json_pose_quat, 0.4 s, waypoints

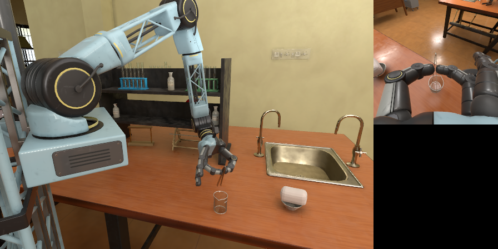R 533 -20 169, -19 -87 -45, -98 22 -2, 1, tips 0 -15 157, 30 95 176, 0 10 160, -30 95 176. Camera 82 -606 583, 44 85 -29, 89 -46 -2
{"arm": {"position": [0.533, -0.020, 0.169], "rotation": [0.404, 0.530, -0.668, 0.333], "gripper": 0.001, "thumb": [0.000, -0.015, 0.157], "index": [0.030, 0.095, 0.176], "middle": [0.000, 0.010, 0.160], "ring": [-0.030, 0.095, 0.176]}}

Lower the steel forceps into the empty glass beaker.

{"arm": {"position": [0.526, -0.046, 0.171], "rotation": [0.422, 0.554, -0.605, 0.386], "gripper": 0.000, "thumb": [0.000, -0.011, 0.155], "index": [0.030, 0.096, 0.176], "middle": [0.000, 0.003, 0.156]}}
